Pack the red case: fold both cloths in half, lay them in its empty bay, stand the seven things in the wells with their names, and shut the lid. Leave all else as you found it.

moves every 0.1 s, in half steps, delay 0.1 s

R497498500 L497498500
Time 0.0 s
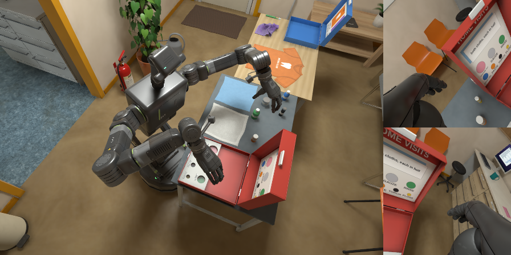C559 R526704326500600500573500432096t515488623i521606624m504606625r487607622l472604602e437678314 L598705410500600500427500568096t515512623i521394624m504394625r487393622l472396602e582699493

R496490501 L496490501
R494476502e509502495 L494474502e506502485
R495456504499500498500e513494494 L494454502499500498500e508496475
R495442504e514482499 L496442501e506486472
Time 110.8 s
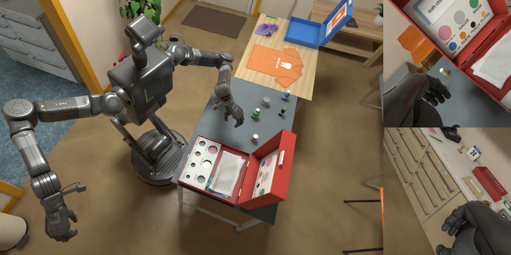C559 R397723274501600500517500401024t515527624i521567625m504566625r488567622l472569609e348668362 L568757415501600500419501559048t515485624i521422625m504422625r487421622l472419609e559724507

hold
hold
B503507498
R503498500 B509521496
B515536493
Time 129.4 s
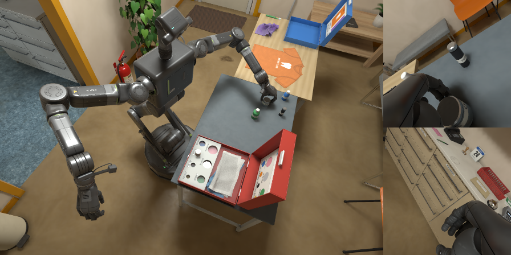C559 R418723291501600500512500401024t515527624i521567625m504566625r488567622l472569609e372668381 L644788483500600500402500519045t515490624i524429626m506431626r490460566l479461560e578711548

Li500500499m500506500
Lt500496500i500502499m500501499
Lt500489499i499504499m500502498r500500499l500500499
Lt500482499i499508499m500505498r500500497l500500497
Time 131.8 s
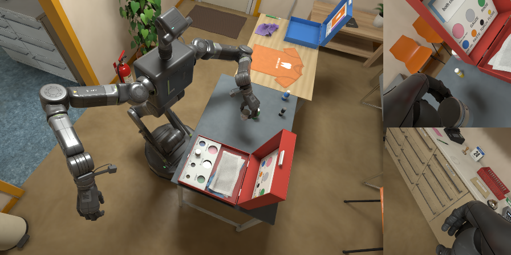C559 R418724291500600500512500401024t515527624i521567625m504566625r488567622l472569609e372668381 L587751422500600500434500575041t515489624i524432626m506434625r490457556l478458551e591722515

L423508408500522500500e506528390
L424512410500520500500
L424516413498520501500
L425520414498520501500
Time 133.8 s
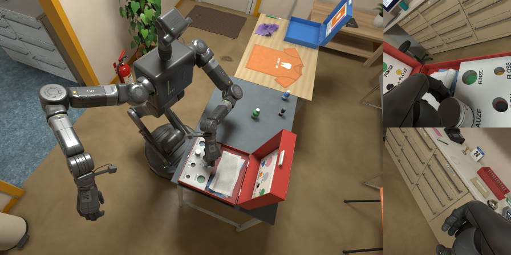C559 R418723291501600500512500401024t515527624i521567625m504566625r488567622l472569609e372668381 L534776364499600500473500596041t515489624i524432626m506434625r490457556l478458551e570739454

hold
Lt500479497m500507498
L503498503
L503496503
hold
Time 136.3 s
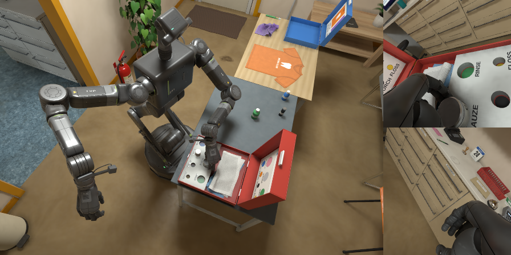C559 R418723291501600500512500401024t515527624i521567625m504566625r488567622l472569609e372668381 L535786363499600499473501596047t515492624i524429626m506431626r490457556l478458551e569743457

L503446503500498500500t500508499i500486499m500483499r500500503
L511434517500492500500t500509499i500484499m500482499r500502506l500501504
L523434535500486500500t500505500r500501503
L542434558500480500500t500500501i500495500r500503504l501501506e537478532
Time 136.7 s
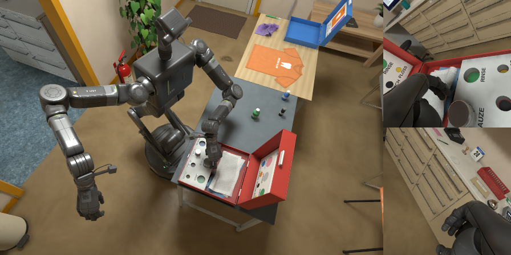C559 R418724291501600500512500401024t515527624i521567625m504566625r488567622l472569609e372668381 L537776366499600499469501595073t515500624i524412625m506413625r490459561l478460554e572740457

L558432574500476500500t500496500r500502503e545476546
L571440584500474500500t500495500r500501503l501501504e548478559
L578450589500474500500r500500502e546482569
L582460591503476500500
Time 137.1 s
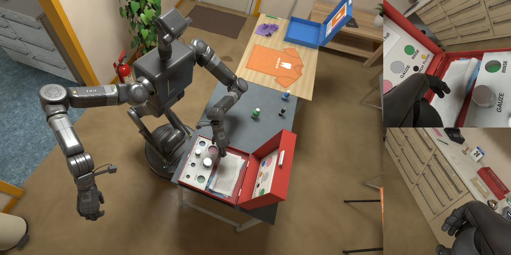C559 R419723291501600500512500401024t515527624i521567625m504566625r488567622l472569609e372668381 L549764380499600498454502589070t515496624i524411625m506411625r490460565l479461559e581736468

L586468593503476500500r500499501
L589476590503478500500r500499501
L590480592500478500500
L590484592500480500500e524476602
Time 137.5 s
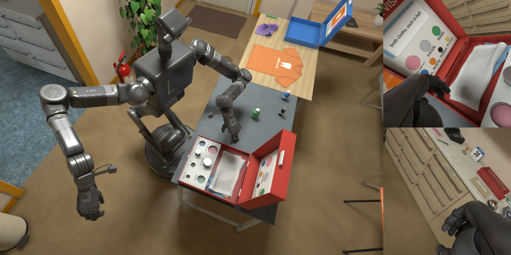C559 R418723291501600500512500401024t515527624i521567625m504566625r488567622l472569609e372668381 L566759398500600499441501581069t515496624i524411625m506411625r490460566l479461559e588733486

L589490590503480500500e521472604
L590494589503480500500
L590498589503480500500
L590500592500478500500
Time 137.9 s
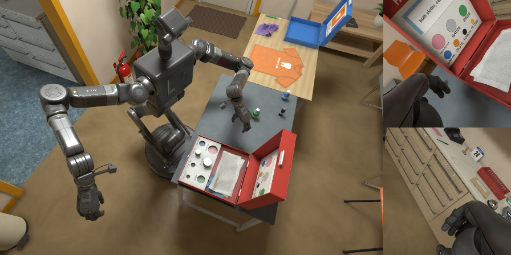C559 R418723291501600500512500401024t515527624i521567625m504566625r488567622l472569609e372668381 L583757415500600499431500572069t515496624i524411625m506411625r490460566l479461559e590728507

L589504590500478500500
L590510592500478500500
L589516590500478500500
L587524591500476500500e477462589
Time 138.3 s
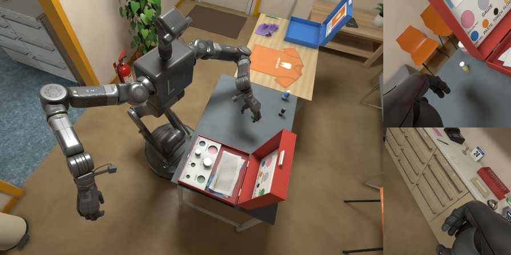C559 R418723291501600500512500401024t515527624i521567625m504566625r488567622l472569609e372668381 L600759432500600499421500561069t515496624i524411625m506411625r490460566l479461559e588722526

L583530590502474499500e477460576
L577536585503474500500
L570540580501476502500
L556538565500478500500
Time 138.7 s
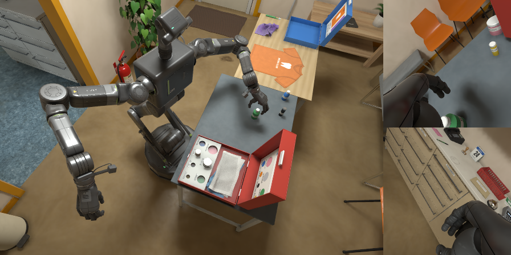C559 R418723291501600500512500401024t515527624i521567625m504566625r488567622l472569609e372667381 L614765449499600500412500547069t515496624i524411625m506411625r490460566l479461559e583716539

L543534550500482500500
L524522527
L512510511500496500500
hold
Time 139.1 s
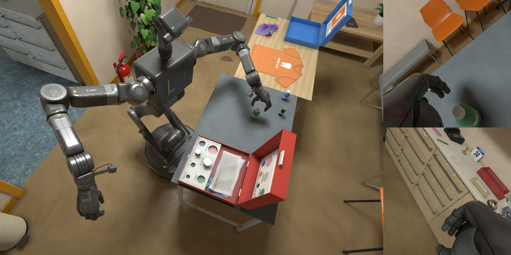C559 R418723291501600500512500401024t515527624i521567625m504566625r488567622l472569609e372668381 L620770455499600500408500540069t515496624i524411625m506411625r490460566l479461559e581714543

hold
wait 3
L500500497
hold
L500502497
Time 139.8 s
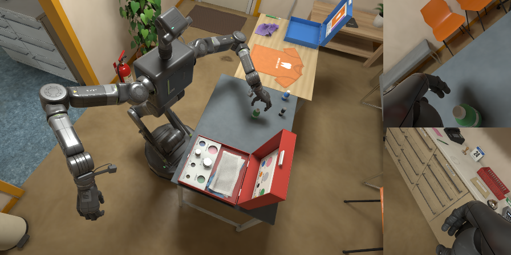C559 R418723291501600500512500401024t515527624i521567625m504566625r488567622l472569609e372667381 L620770455500600500408500540069t515496624i524411625m506411625r490460566l479461559e581714543

hold
hold
L503500500
L503510497t500494500i500505500m500505500
L501530494
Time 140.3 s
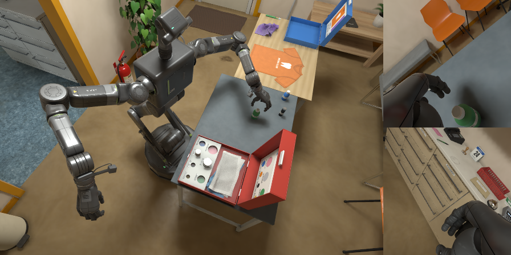C559 R418723291501600500512500401024t515527624i521567625m504566625r488567622l472569609e372667381 L620770455500600500408500540069t515495624i524411625m506411625r490460566l479461559e581714542

L499550493t500494500i500505500m500505500
L501560494t500495500i500505500m500505500
L502558496t500496500i500505500m500505500
L502552499t500496500i500505500m500505500
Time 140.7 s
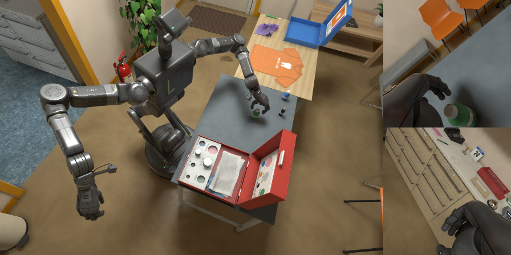C559 R418723291501600500512500401024t515527624i521567625m504566625r488567622l472569609e372667381 L620779454500600500408500540054t515488624i524418625m506418625r490460566l479461559e581719541

L500536500t500496500i500505500m500505500
L503518500t500496500i500505500m500505500
Lt500496500i500505500m500505500
Lt500496500i500505500m500505500
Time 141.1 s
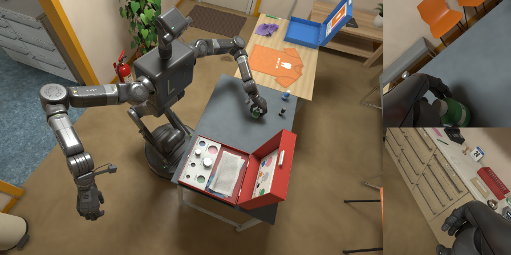C559 R418723291501600500512500401024t515527624i521567625m504566625r488567622l472569609e372667381 L620785454500600500408500540044t515483624i524425625m506425625r490460566l479461559e581721540

Lt500501500i500505500m500505500
Li500505500m500505500
Lt500496500i500501500m500501500
Lt501487498i499502499m500502499r500500498l500500498
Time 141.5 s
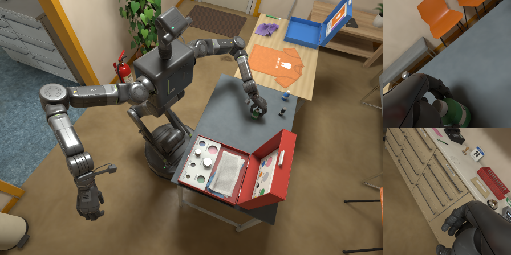C559 R418723291501600500512500401024t515527624i521567625m504566625r488567622l472569609e372667381 L620785454500600500408500540040t515485624i524430626m506430625r490460566l479461559e581721540

Lt501480497i499505499m500504498r500500497
Li499507498m500507497l501500497
Lt501483497i499510498m500510497r500500497
Lr500500497l501499497
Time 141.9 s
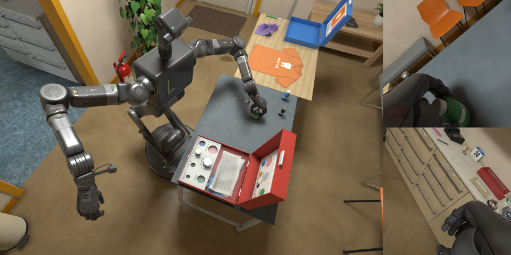C559 R418723291501600500512500401024t515527624i521567625m504566625r488567622l472569609e372667381 L620786454500600500408500540036t515480624i524428625m506428625r490460563l479461557e581721540

L499484498r500500497
L497456497500502500500t501483496r500500497l500500498
L488426482500510500500r500499497l500500498
L473410460500520500500
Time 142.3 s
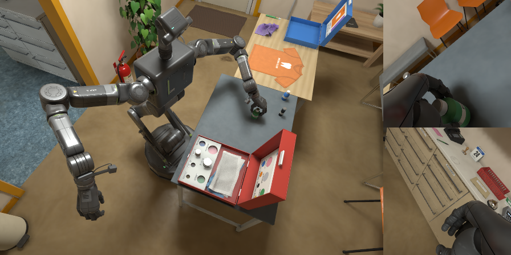C559 R419723291501600500512500401024t515527624i521567625m504566625r488567622l472569609e372667381 L619781454500600500409500541036t515480624i524429625m507429625r490460559l479460554e581719541

L452414438500528500500
L443422423500534500500r499499498l500499499e524500460
L437434417501536502500
L434440412501538502500
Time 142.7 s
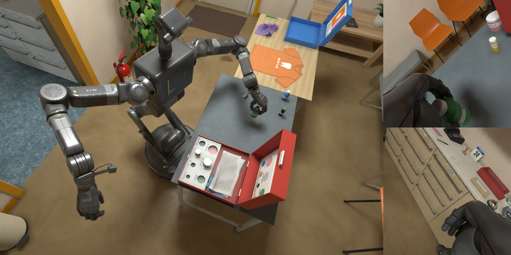C559 R418723291501600500512500401024t515527624i521567625m504566625r488567622l472569609e372667381 L610765442500600500418500557036t515480624i524429625m507429625r490459557l479459552e585718534

L431450409500534500500r500499499l500499499
L430454408500532500500
L429460406500530500500
L427466407498528501500e520516401
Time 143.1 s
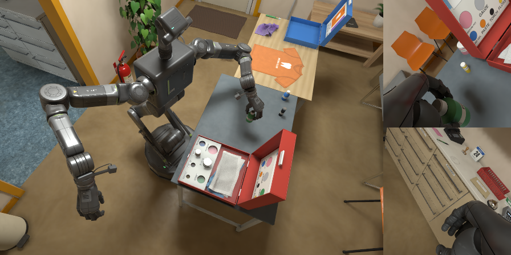C559 R418723291500600500512500401024t515527624i521567625m504566625r488567622l472569609e372667381 L596755425500600501433500574036t515480624i524429625m507429625r490458556l478458551e590723518

L425472404498524501500e517512394
L425476404498522501500e510508389
L426480403500520500500
L427486404500518500500
